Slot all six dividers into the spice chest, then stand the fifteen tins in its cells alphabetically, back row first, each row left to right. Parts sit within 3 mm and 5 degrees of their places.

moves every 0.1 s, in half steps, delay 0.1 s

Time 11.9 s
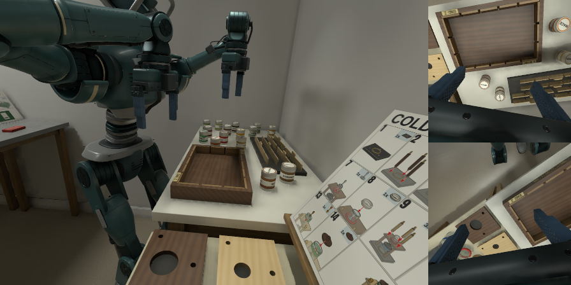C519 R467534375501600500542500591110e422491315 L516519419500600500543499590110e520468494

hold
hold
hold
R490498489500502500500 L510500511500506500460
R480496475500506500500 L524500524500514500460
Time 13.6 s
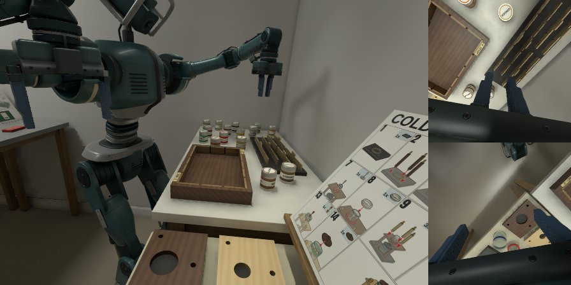C519 R437527338501600500564499577110e371503319 L554521458500600500595500533023e520481523

L559548563500536500500
L554566558500534500500e496526523
L544582546502528498500
L534592535502520498500
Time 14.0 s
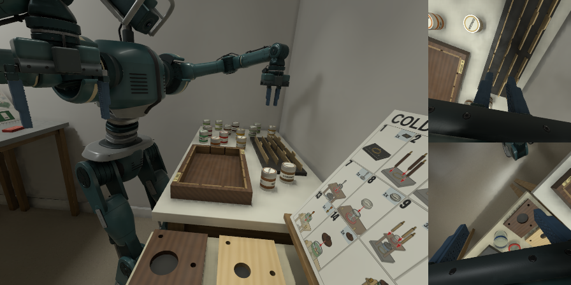C519 R437526338500600500564500577110e371502319 L567535473500600500600500504023e519489530

L522602525500514498500
L512604514500508498500
L505606507e502528502
L502600502
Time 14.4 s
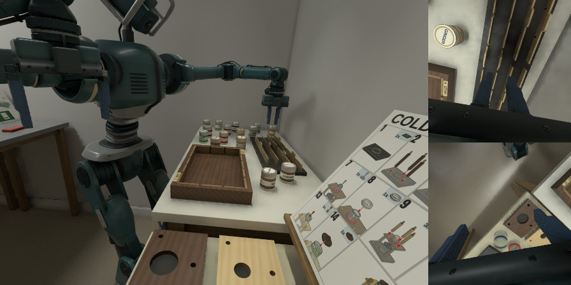C519 R437526338500600500564500577110e371503319 L571559477501600500600499497023e519497532

L500578500
L500550500
L500524500
hold
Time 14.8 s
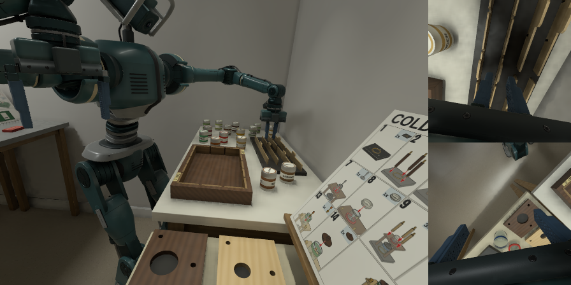C519 R437526338500600500564500577110e371503319 L571571477501600500600499497023e520502531

hold
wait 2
L499514496500500502500
L501528494
L501540494
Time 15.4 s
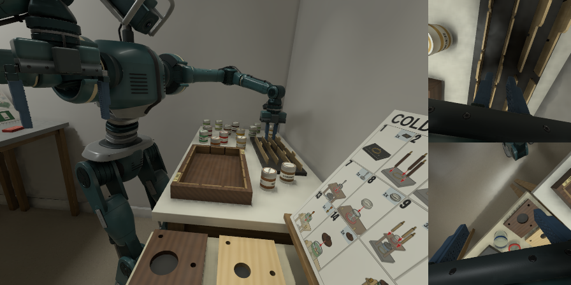C519 R437526338500600500564500577110e371503319 L571572476501600500600499497023e520502530

L500544498498500500492
L500536500
L500526500
L500514500
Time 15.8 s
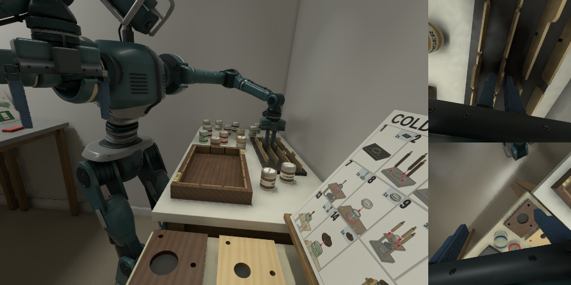C519 R437526338500600500564500577110e371503319 L571581476500600500600500497015e521506529

hold
hold
L500500500500500500485
hold
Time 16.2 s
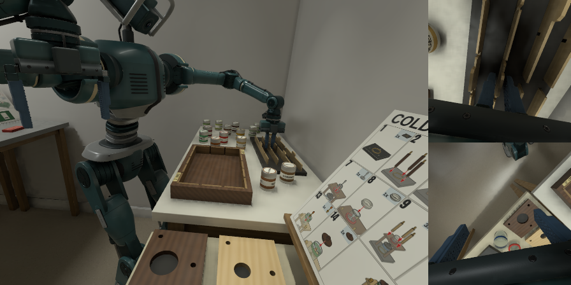C519 R437526338500600500564500577110e371503319 L571583476500600499600500497015e521506529

hold
hold
hold
hold
L500482500
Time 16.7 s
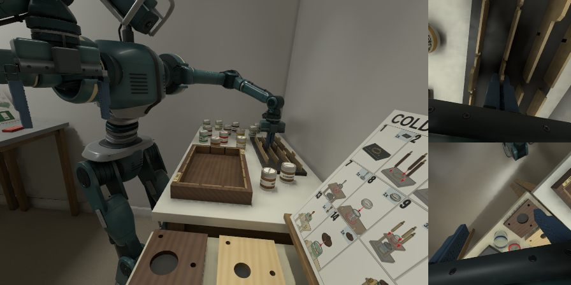C519 R437526338500600500564500577110e371503319 L571583476500600499600500497004e521506529

L500458500
L498430498e495468507
L490414491
L473424470
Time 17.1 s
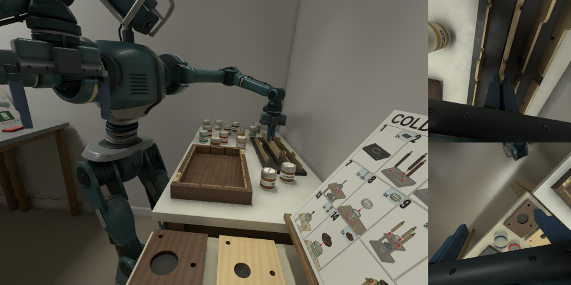C519 R437526338500600500564500577110e371503319 L570571475500600499600500497003e520503530

L451448449
L436474431500502502500
L431490424
L428498420500502500500e517492465
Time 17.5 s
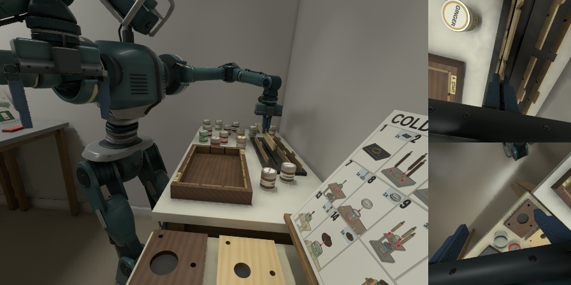C519 R437526338500600500564500577110e371503319 L559562463500600500600500496003e521498529

L426500419e518488459
L426500421e519492452
L426500421500502502500e519494444
L426500421e518494438
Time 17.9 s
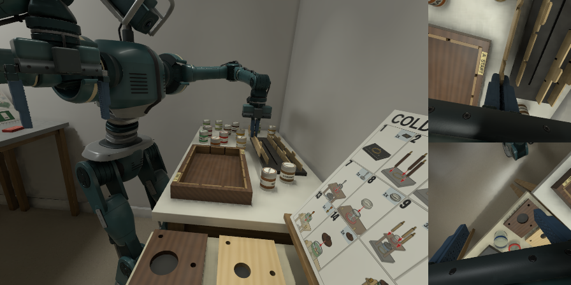C519 R437526338500600500564500577110e371502319 L543561446500600500600500496003e524496520

L426500421e517496430
R500500500 L429500422e513494431
L426502421500502500500
L429510422
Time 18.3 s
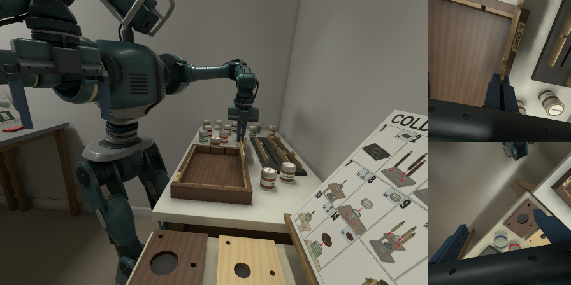C519 R437527338500600500564500577110e371503319 L524562426500600501600500494003e529495500

L436520429
L456528452
L478530477
L493520493
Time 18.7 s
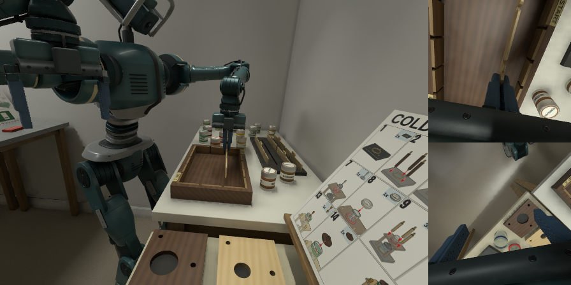C519 R437526338500600500564500577110e371503319 L514567415500600501600500494003e529498487

hold
hold
hold
L500506500
L498514500498502500500
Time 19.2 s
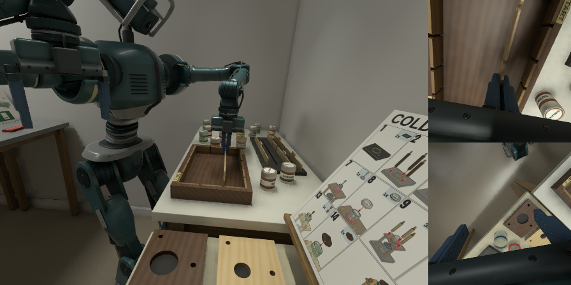C519 R437526338500600500564500577110e371503319 L513568415500600500600500494003e529498487

L498518500
L500518500
L500518500e499500496
L500518500e499500494
